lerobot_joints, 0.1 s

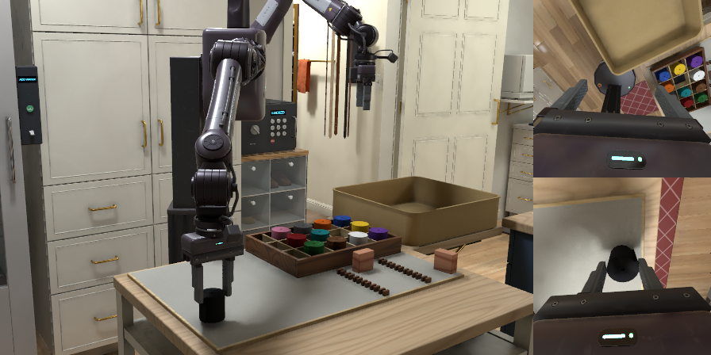R joints 40 95 -133 45 5 48 -33, 28 -811 72, 0 0 -100, -84 -55 0, 51. L joints 151 -7 -134 97 -27 55 -159, 441 -56 373, 0 0 -100, 0 -100 0, 110. Torso joints 885. Base. Camera 108 -1868 523, 2 98 -21, 100 -2 1
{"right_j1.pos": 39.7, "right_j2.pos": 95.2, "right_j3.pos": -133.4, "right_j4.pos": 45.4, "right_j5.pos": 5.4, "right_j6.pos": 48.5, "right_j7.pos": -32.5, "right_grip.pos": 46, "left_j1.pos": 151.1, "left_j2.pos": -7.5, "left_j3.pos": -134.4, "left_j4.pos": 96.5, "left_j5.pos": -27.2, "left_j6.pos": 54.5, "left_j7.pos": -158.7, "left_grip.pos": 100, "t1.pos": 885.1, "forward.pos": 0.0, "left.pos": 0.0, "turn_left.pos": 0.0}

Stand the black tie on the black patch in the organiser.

{"right_j1.pos": 28.4, "right_j2.pos": 100.8, "right_j3.pos": -114.5, "right_j4.pos": 52.0, "right_j5.pos": -6.5, "right_j6.pos": 47.2, "right_j7.pos": -42.4, "right_grip.pos": 38, "left_j1.pos": 151.1, "left_j2.pos": -7.4, "left_j3.pos": -134.5, "left_j4.pos": 96.6, "left_j5.pos": -27.1, "left_j6.pos": 54.5, "left_j7.pos": -158.8, "left_grip.pos": 100, "t1.pos": 885.2, "forward.pos": 0.0, "left.pos": 0.1, "turn_left.pos": 0.0}
